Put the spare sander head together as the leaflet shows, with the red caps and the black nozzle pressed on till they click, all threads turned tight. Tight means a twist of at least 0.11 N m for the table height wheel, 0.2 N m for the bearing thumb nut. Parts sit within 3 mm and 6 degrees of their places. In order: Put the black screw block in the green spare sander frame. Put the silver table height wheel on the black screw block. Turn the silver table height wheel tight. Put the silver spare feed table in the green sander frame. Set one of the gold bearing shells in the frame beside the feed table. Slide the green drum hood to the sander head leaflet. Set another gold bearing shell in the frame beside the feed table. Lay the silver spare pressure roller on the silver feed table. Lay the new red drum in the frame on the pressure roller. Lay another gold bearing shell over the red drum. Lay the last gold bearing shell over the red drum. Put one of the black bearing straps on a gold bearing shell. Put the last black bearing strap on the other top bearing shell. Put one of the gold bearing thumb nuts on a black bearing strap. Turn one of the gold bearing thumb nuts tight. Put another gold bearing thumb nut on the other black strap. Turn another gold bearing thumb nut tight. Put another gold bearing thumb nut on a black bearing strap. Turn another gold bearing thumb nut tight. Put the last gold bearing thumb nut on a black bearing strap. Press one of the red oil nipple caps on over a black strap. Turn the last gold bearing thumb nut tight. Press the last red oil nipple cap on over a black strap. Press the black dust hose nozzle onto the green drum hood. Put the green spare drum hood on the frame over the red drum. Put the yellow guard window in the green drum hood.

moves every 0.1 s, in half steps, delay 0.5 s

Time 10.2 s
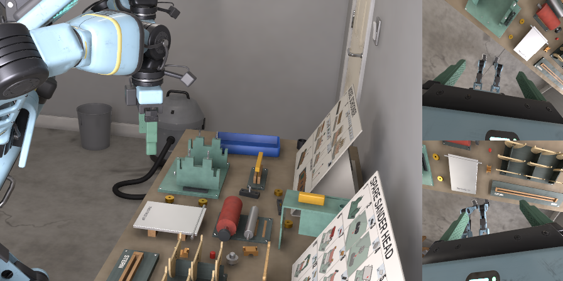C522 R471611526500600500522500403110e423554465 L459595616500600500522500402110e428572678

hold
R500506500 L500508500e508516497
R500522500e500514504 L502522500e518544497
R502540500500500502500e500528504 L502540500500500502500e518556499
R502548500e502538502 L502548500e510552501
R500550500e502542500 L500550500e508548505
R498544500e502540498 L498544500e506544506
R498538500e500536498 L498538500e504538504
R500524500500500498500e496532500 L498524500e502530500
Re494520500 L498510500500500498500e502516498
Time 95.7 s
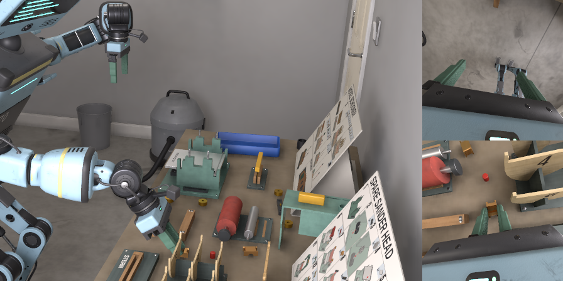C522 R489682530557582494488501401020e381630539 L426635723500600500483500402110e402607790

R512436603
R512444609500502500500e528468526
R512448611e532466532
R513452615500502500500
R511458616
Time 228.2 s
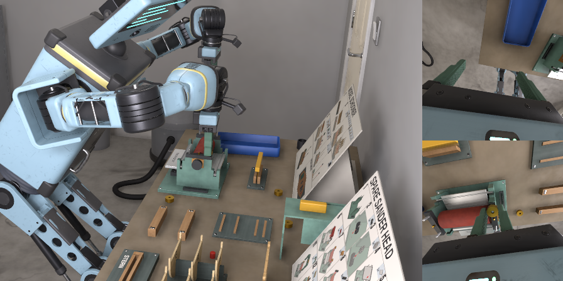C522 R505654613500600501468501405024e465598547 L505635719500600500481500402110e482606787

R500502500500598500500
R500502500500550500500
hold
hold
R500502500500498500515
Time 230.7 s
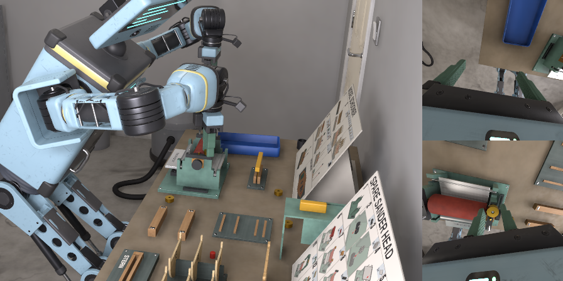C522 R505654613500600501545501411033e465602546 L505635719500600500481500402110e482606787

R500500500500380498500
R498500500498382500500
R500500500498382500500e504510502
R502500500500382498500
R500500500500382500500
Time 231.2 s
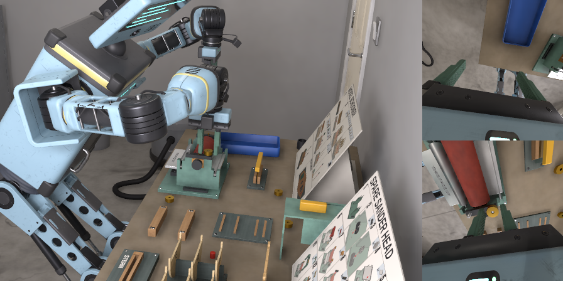C522 R505654613499600501600501501033e467606546 L505635719500600500481500402110e482606787

R498500500500382500500e502512500
R500500500500380500500
R502500500500380498500
R502500500500382498500e500508498
R500500500498388500484
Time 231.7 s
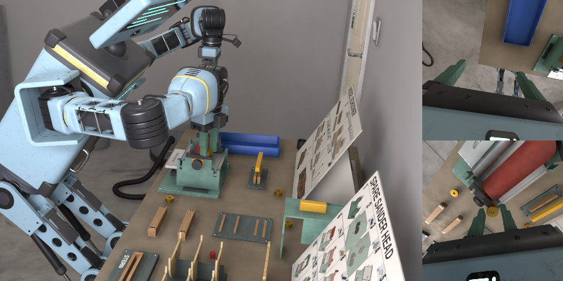C522 R505654613500600500543500590033e467610547 L505635719500600500481500402110e482606787

R500500500498426500500
R500500502500472500500
hold
hold
hold
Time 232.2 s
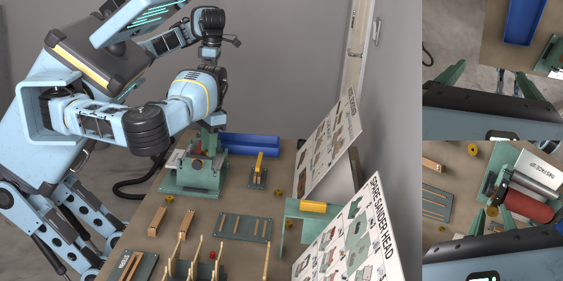C522 R505654613501600500430500572033e468613547 L505635719500600500481500402110e482606787

hold
hold
R500500500500506500500
R500500500500544500492
R500500500500590500500e498490498
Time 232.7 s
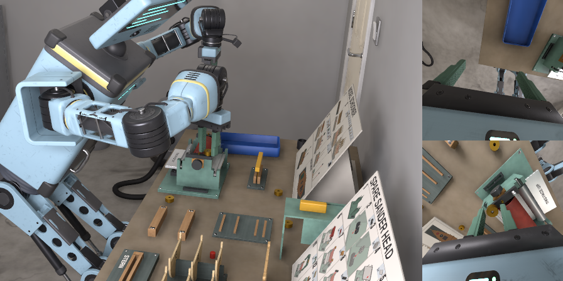C522 R505654613501600500422500563023e468613547 L505635719500600500481500402110e482606787

R498500500502614500500
R498500500502618500500e496484496
R498500500500618502500
R498502500502618502500
R498502500502618502500e496490498
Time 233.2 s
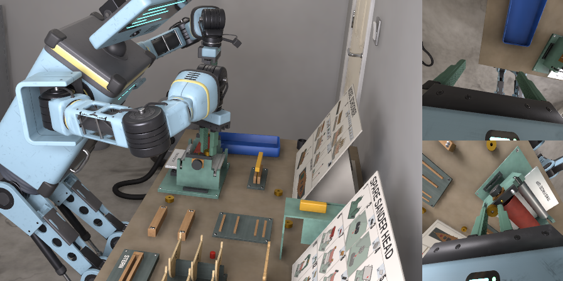C522 R505654613501600500448500585022e468612547 L505635719500600500481500402110e482606787

R498502500502618502500
R498502500500618500500
R498502502500618500500e498484502
R498502502502620502500
R498502502502620502500
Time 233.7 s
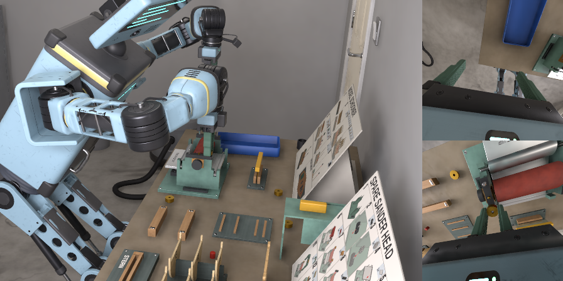C522 R505654613500600500544500590022e467609547 L505635719500600500481500402110e482606787

R498502502502618500500e496486500
R500502502502618500500
R500502502502618500500e496486500
R500502502502618500500
R500502502502620500500e496484502
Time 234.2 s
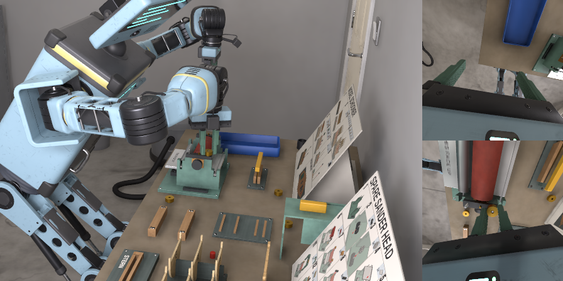C522 R505654613500600500600500500022e466606546 L505635719500600500481500402110e482606787

R500502502502618500500
R500502502502618500500e494482500
R500502500502618500500
R500502500502620500500
R500502500502618500500e494484500
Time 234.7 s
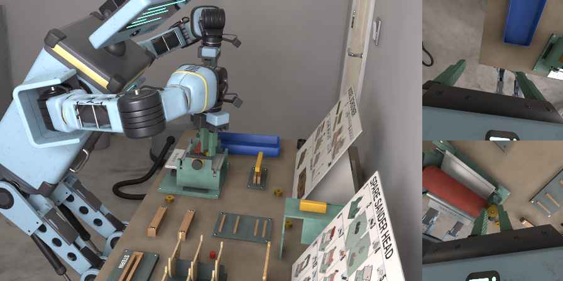C522 R505654613500600500544500410022e465602547 L505635719500600500481500402110e482606787

R500502500502618500500
R500502500502618500500e494482502
R500502500502620500500
R500502498502614500500e494480504
R500502498502574500500
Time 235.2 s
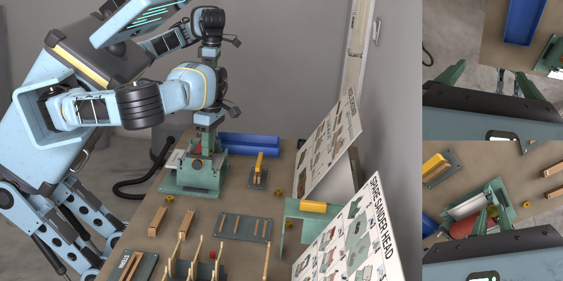C522 R505654613500600500438500421022e464597547 L505635719500600500481500402110e482606787

R500502498500528500500
hold
hold
R500500500500500500500
hold
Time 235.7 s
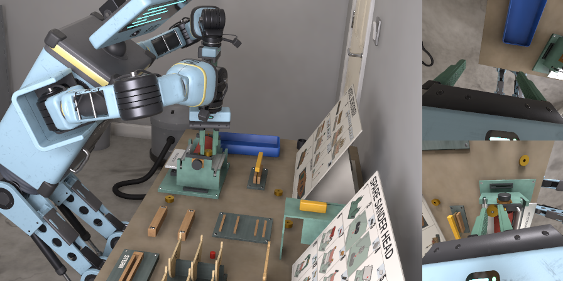C522 R505654613501600501401500515022e463592548 L505635719500600500481500402110e482606787

hold
hold
R500500500500500500514
R500500500500500500510
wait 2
R500500500500498500500
R500502500500464500500
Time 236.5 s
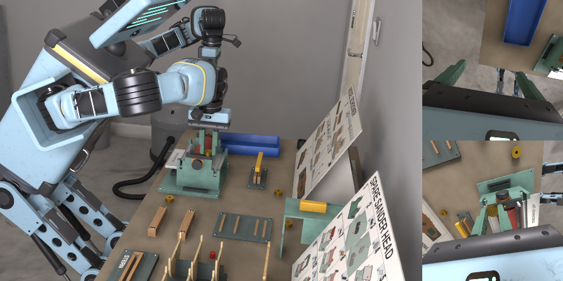C522 R505654614501600501402500521023e463592549 L505635719500600500481500402110e482606787

R500502498500416500500
R500502498500388500500e504520494
R500502498500382498500
R500502500500382498500e504518496
R500500500500382498500
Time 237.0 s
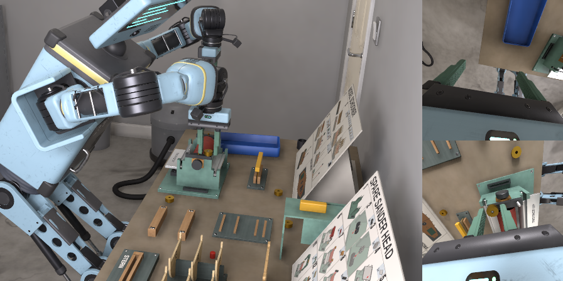C522 R505654614501600501401500517032e463593548 L505635719500600500481500402110e482606787

R500500500498382500500e506516500
R500500500498382500500
R500500502500382500500e506514502
R500500500500382500500
R500500500500382500500
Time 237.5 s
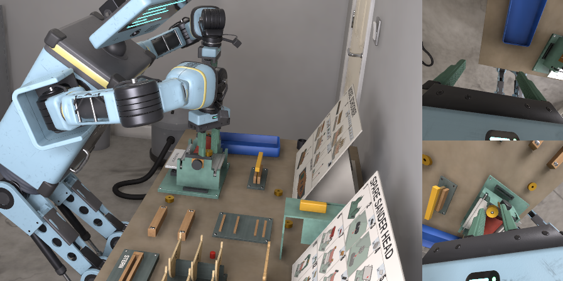C522 R505654613501600502444502417032e464598547 L505635719500600500481500402110e482606787

R500500500500382498500e502512498
R500500500500380498500
R500500500498380498500
R500502500498382500500e506512504
R500502498498382500500
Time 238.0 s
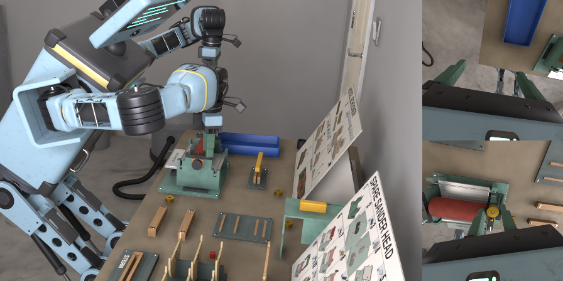C522 R505654613500600501540501408032e466603546 L505635719500600500481500402110e482606787

R500502498500382500500
R500502500500382500500e502514498
R500502500500382498500
R500500500500382498468e500508498
R500500500498416500500
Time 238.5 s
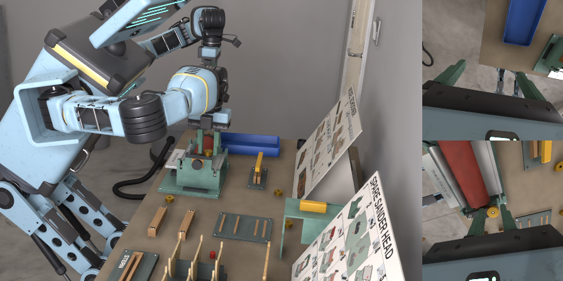C522 R505654613500600500600500496032e467606547 L505635719500600500481500402110e482606787

R500498500498466500500
hold
R500498500500500500500
hold
hold
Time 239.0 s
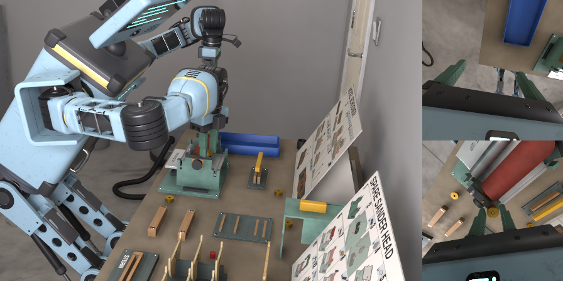C522 R505655613500600500550500586024e467610546 L505635719500600500481500402110e482606787

R500498500500532500500
R500498500500566500500
R500498500500578500500e498490500
R500498500500578500500
R500498500500578500500
R500498500500578500500e496486498
R500498500500578500500
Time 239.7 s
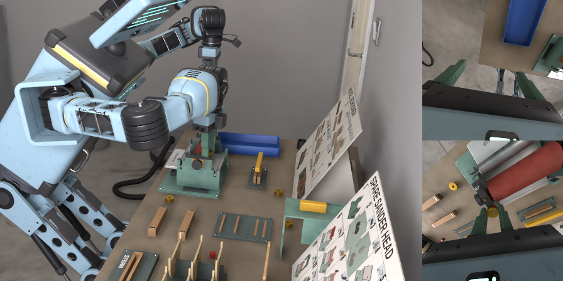C522 R505655613500600500564500577024e467609547 L505635719500600500481500402110e482606787

R500498500502580500500
R500498500502580500500
R500498500500578500500e496488498
R500498500500578500500
R498498500500578500500
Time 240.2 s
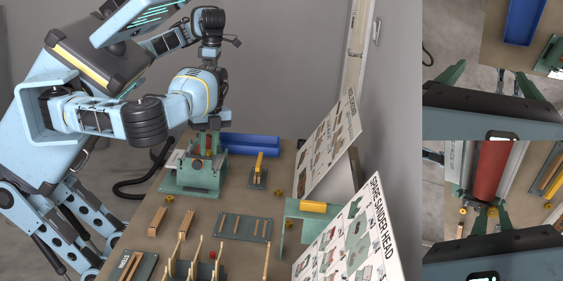C522 R505655613499600500599501514024e467606547 L505635719500600500481500402110e482606787

R498498500500578500500e496486500
R498498500500578500500
R498498500500578500500
R498498500500578500500
R498498500500578500500e496486500
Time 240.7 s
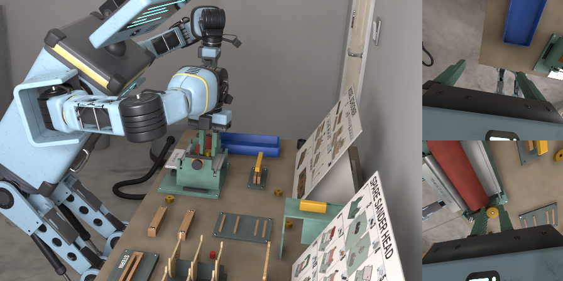C522 R505655613500600501586501449024e466605546 L505635719500600500481500402110e482606787

R498498500500578500500
R498498500500580500500
R498498500502580500500e496486502
R498498500502578500500
R500498500500576500500
